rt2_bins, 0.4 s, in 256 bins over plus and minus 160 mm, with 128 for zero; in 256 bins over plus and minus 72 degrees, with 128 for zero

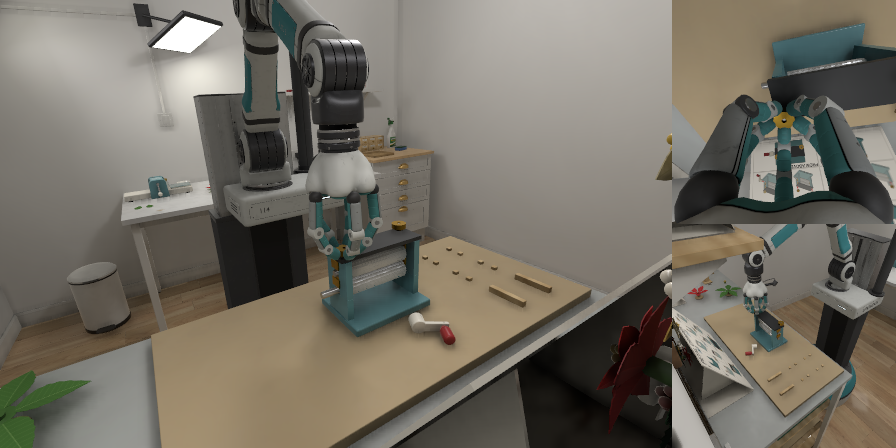R 588 -60 162, 0 0 -100, 90 44 0, 20, tips 0 -18 146, 17 -5 146, 11 15 146, -10 15 146, -18 -5 146. Base. Camera 1000 -302 373, -82 46 -34, 50 86 -6

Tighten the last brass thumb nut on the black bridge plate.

0 128 128 128 128 128 48 247 128 128 128 128 127 128 127 128 127 128 128 128 128 128 128 128 128 128
